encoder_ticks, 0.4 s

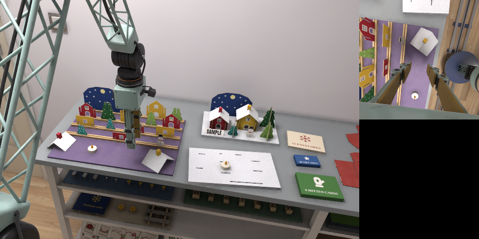R joints 8 29 121 -2 29 82, 650 -96 106, 0 -2 -100, -100 -3 0, 58. Torso joints 56. Camera -255 -398 857, 81 12 -57, 18 -98 5
2141,2377,3430,2020,2382,2986,58,56

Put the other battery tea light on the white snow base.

2045,2373,3447,2046,2372,3058,58,56
